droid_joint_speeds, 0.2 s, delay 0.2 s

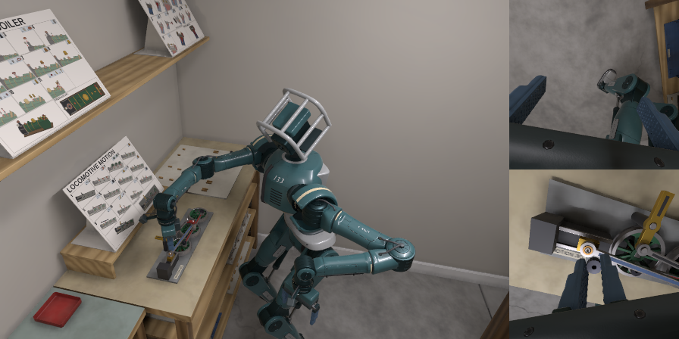R joints 90 -4 -81 49 -96 97 -123, 553 37 107, -1 -1 -100, -8 -100 1, 16. L joints 90 122 -101 141 -99 83 -135, 189 420 33, 0 0 -100, 42 -91 0, 110. Torso joints 359. Base. Camera 638 1092 1107, -32 -78 -54, -93 36 2

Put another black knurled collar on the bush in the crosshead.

[-0.02, 0.01, -0.01, 0.01, -0.01, -0.02, 0.00, 0.94, 0.00, 0.00, 0.00, 0.00, 0.00, 0.00, 0.00, 0.00, 0.000, 0.000, 0.000, 0.00]
